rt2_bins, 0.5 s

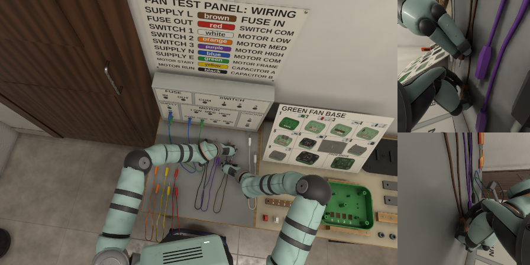R 528 -107 2, 64 -7 -76, 12 99 0, 0, tips 15 30 90, 16 48 91, 5 37 54. L 610 -93 1, 64 -7 -77, 12 99 1, 0, tips 15 -29 89, 16 -48 90, 5 -37 54. Base. Camera 223 -11 1146, 35 5 -93, 14 -99 0

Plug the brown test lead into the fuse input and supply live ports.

0 117 126 147 128 128 128 255 128 124 131 127 131 132 128 129 127 116 132 147 128 128 128 255 127 132 131 127 124 132 128 127 127 128 128 128
